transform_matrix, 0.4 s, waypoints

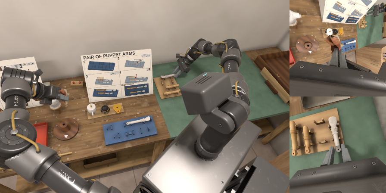R 513 -602 37, 27 42 -87, 85 -53 0, 23. L 650 123 311, -11 -57 -81, -76 -48 44, 2. Base. Camera 49 292 1047, 38 -47 -80, -73 -68 5
right matrix: 0.462 0.846 0.267 0.513 0.732 -0.534 0.424 -0.602 0.501 -0.001 -0.866 0.037; gripper: 0.023
left matrix: 0.644 -0.757 -0.110 0.650 -0.665 -0.483 -0.570 0.123 0.378 0.441 -0.814 0.311; gripper: 0.002
base: 0.000 0.000 0.000

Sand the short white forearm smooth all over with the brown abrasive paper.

right matrix: 0.468 0.846 0.257 0.517 0.746 -0.534 0.398 -0.595 0.474 0.006 -0.881 0.030
left matrix: 0.643 -0.758 -0.110 0.650 -0.665 -0.482 -0.570 0.123 0.379 0.440 -0.814 0.311; gripper: 0.000
